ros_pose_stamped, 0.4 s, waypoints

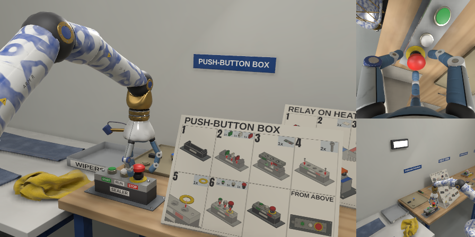R 639 -35 101, 0 2 -100, 99 -17 -1, 60, tips 0 -38 147, 33 19 147, -33 19 147. Base. Camera -195 -400 468, 93 28 -23, 29 -96 3
pose: {position: {x: 0.6387, y: -0.0348, z: 0.1013}, orientation: {x: -0.763, y: -0.646, z: -0.004, w: 0.008}}
gripper: {position: 0.0598}
thumb: {thumb_x: 0.0000, thumb_y: -0.0380, thumb_z: 0.1466}
index: {index_x: 0.0326, index_y: 0.0192, index_z: 0.1469}
middle: {middle_x: -0.0328, middle_y: 0.0189, middle_z: 0.1466}
base: {forward: 0.0000, left: 0.0000, turn_left: 0.000}

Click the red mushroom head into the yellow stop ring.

pose: {position: {x: 0.6390, y: -0.0358, z: 0.1365}, orientation: {x: -0.763, y: -0.646, z: -0.004, w: 0.008}}
gripper: {position: 0.0605}
thumb: {thumb_x: 0.0000, thumb_y: -0.0382, thumb_z: 0.1459}
index: {index_x: 0.0331, index_y: 0.0196, index_z: 0.1465}
middle: {middle_x: -0.0333, middle_y: 0.0192, middle_z: 0.1462}
base: {forward: 0.0002, left: 0.0000, turn_left: 0.000}
